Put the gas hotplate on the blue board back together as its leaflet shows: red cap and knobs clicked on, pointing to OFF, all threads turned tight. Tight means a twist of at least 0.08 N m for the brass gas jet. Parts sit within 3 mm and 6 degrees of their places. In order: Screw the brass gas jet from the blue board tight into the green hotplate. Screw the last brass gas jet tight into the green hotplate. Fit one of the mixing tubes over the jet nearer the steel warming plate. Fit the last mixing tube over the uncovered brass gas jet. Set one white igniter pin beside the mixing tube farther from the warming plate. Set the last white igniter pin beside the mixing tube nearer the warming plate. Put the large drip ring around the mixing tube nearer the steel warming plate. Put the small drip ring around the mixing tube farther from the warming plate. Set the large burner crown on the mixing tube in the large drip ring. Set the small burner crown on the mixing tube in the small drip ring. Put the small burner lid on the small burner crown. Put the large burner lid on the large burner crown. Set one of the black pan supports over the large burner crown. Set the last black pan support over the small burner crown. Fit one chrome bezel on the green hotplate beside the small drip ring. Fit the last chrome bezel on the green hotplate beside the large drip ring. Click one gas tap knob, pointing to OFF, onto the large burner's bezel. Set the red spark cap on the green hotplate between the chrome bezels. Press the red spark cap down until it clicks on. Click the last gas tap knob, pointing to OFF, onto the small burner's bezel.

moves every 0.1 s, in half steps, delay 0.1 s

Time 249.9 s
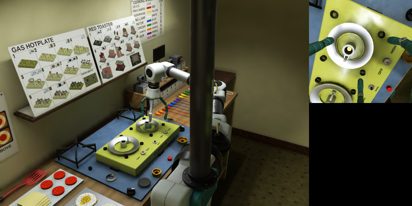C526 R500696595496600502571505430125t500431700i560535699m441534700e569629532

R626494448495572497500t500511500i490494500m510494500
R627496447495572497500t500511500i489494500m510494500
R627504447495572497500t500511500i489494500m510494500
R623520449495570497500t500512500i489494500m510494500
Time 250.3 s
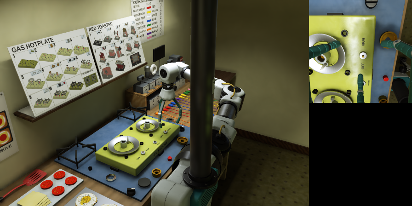C526 R517695589498600502544502410099t500444700i549528699m452528700e582633528

R611542453495564497500t500512500i490494500m510494500
R587570463497552498500t500503500i496498500m504498500e564540457
R560586473499536497500t500505499i493496499m508496499e544536467
R533582484499520497500t500501500i499500500m501500500
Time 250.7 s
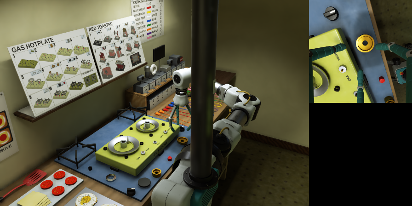C526 R535704582499600500509500400075t500455700i538522699m463522699e598641519

R516564491t500506499i495497499m505497499
R505538493t500501500i501500500m499501500
R503518495
Rm498501501
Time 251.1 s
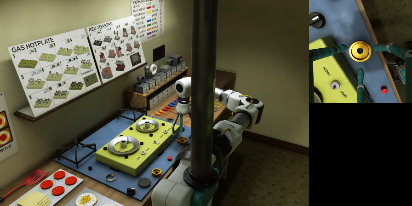C526 R537713581501600500506500400069t500459699i536520699m465521699e600642518

hold
hold
Ri500500501
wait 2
R499496497
R498498499
hold
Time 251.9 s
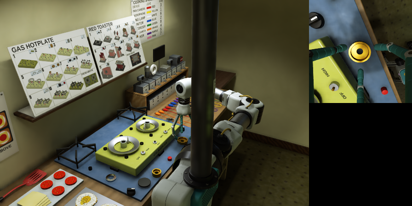C526 R537713581500600500506500400071t500459699i536521700m464521700e600642517

hold
R499496497
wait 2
R501514496
R501532496
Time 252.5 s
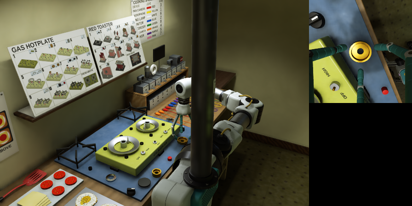C526 R536713581500600500506500400071t500459699i536521700m464521700e600642518

R501542496
R501540496
R499526497
hold
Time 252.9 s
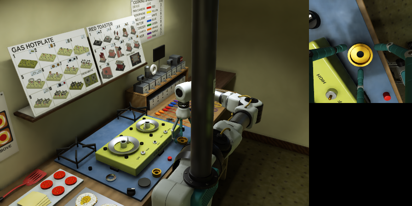C526 R536720581501600500506500400071t500459699i536521700m464521700e600642518

hold
Rt500502501i497499500m502498500
Rt500505501i495498500m504497500
Rt500505500i495497500m505497500
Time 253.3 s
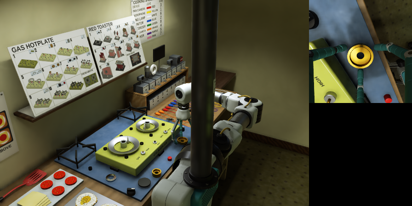C526 R536721581500600500506500400066t500461700i534520700m466519700e600642518

Rt500506500i495497500m505498500
Rt500506500i495497500m505498500
Rt500506500i495497500m505497500
Rt500502499i498499499m501499499
Rt500506498i493495498m507496498
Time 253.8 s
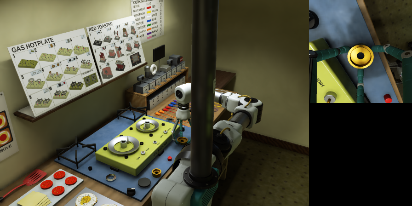C526 R536721581500600500506500400055t500467699i529517700m470517699e600642518

Rt500509498i488492497m512493497
Rt500509498
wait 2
R501470496i488493497
R501442496
R496404495
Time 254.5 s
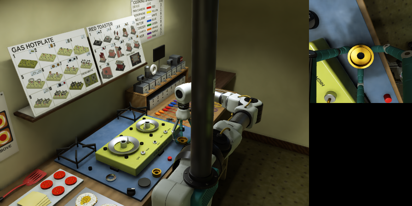C526 R536718581500600500506500400054t500468699i529517700m471517699e600642518

R488378492
R469370486
R447374478500500500500
R419396466
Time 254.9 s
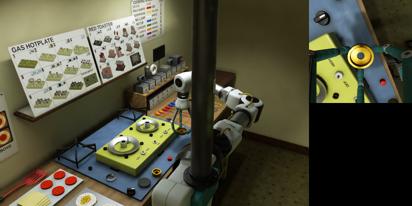C526 R533700580500600500506500400054t500468699i529517700m471517699e598640519

R398420458
R380448451
R370470449
R367486447
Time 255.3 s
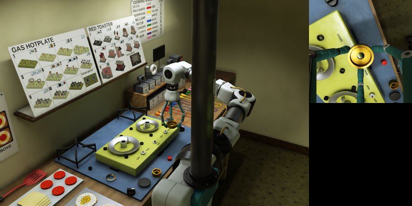C526 R516690574500600500506500400054t500468699i529517700m471517699e589635525

R365492446
R367496447
R367496447
R366496448
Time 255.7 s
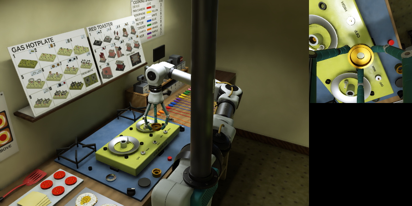C526 R498690567501600500506500400054t500468699i529517700m471517699e579631529

R364496447
R365496446e397458519
R367498447e395458515
R374504450e398462510
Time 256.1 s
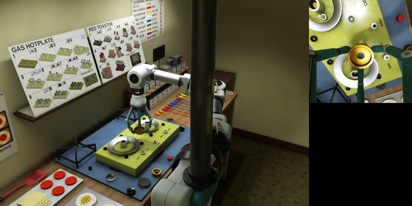C526 R474690558501600500506500400054t500468699i529517700m471517699e559625534

R387516456e405482507
R418528468e432494504
R453534480
R481526489
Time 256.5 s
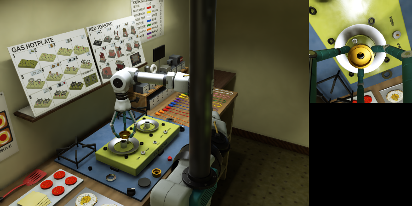C526 R459693553501600500506500400054t500468699i529517700m471517699e548622535

hold
R501502496
hold
hold
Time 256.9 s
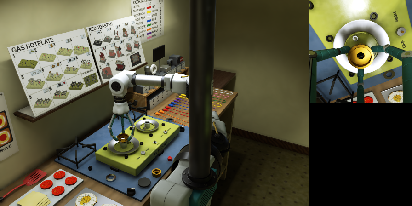C526 R458696552500600500506500400054t500468699i529517700m471517699e546623535

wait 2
R501504496
R501512496
R502520494
R501520496
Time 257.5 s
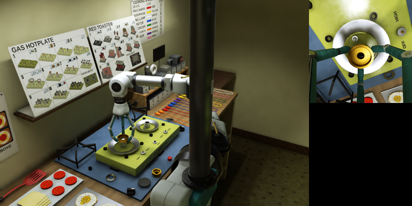C526 R458698552500600500506500400054t500468699i529517700m471517699e546623535

R501514496
hold
hold
hold
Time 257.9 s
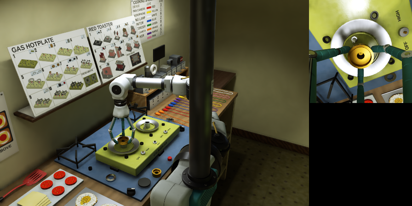C526 R458700552500600500506500400054t500467699i529517700m471517699e546624535

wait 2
R502498497t500506499i491495498m509496498
Rt500502500i497498500m503499500
Rt500499500i501500500m499500500
Rt500499500i501501500m499500500
Rt500498500i501501500m498501500
Rt500498500i502501500m498501500
Rt500495500i504502500m496502500
Rt500495500
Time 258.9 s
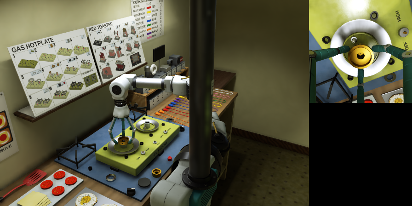C526 R458700552500600500506500400059t500465699i531518700m469518700e546624535

hold
hold
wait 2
R505472493
R513450485
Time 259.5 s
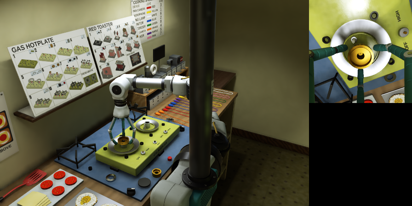C526 R458700552500600500506500400067t500460699i534520700m466520700e546624535

R539440461
R566448436
R590468416
R602482405t500503500i497498500m502498500
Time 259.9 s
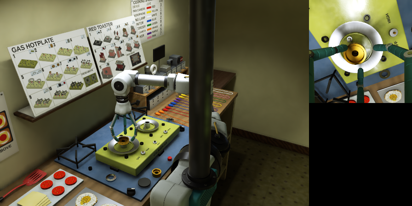C526 R464693547500600500506500400067t500460699i534520700m466520700e555623534

R607492401t500505500i495497500m504497500
R607496401t500505500e605530478
R607502401t500504499i495497499m506497499e604530472
R605510400t500501500i499500500m501500500
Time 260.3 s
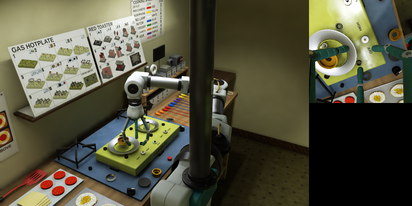C526 R481692532499600501506501400057t500465699i530517700m469517700e571628532

R599532406i501500500
R588558415
R567586435i501500500
R546602454
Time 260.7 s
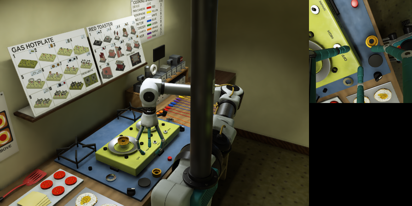C526 R496697518500600501506501400056t500466699i530517700m470517700e585634527

R527592472
R512572486
R505542493
hold
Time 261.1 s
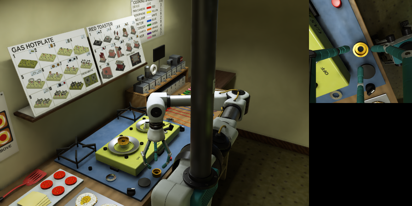C526 R500711514500600500506500400056t500466699i530517700m470517700e588636525

hold
hold
hold
R499516497
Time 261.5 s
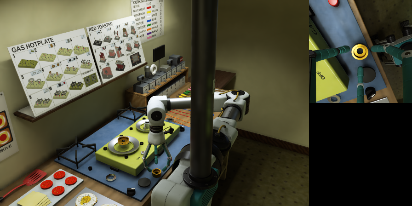C526 R500713514500600500506500400056t500466699i530517700m470517700e588636525

R500532500
R500544500
R500540500
R501528498
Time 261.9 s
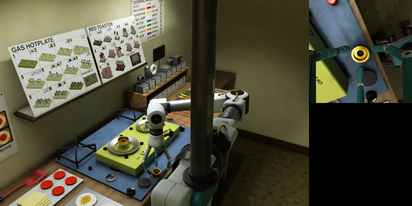C526 R500718515500600500506500400056t500466699i530517700m470517700e588637525

R501514496
hold
Rt500503500i497499500m503499500
Rt500505500i495498500m504497500
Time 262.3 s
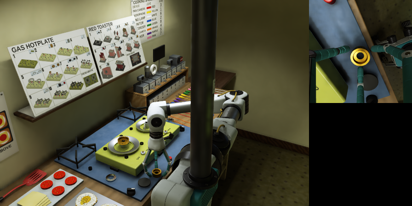C526 R500721514500600500506500400056t500466699i530517700m470517700e587637525

Rt500505500i495497500m504497500
Rt500505500i496497500m504497500
Rt500505500i496497500m505498500
Rt500505500i495497500m505498500
